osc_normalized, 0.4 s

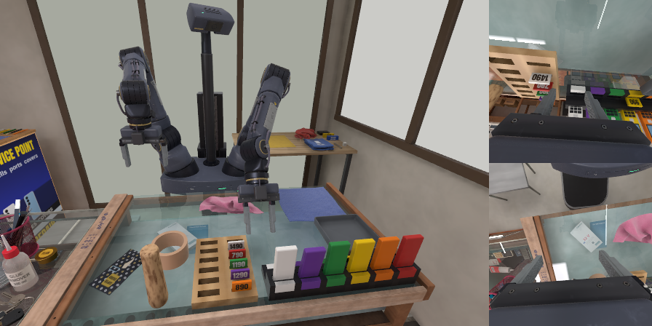R 387 -182 1101, 0 0 -100, 0 100 0, 110. L 611 172 995, 57 3 -82, -6 100 0, 56. Base. Camera 1100 83 1405, -91 8 -40, 8 100 2

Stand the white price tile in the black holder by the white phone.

[0.000, -0.002, 0.000, 0.000, 0.000, 0.000, -1.00, -0.051, -0.378, -0.006, 0.000, 0.000, 0.000, -0.02, 0.000, 0.000, 0.000]
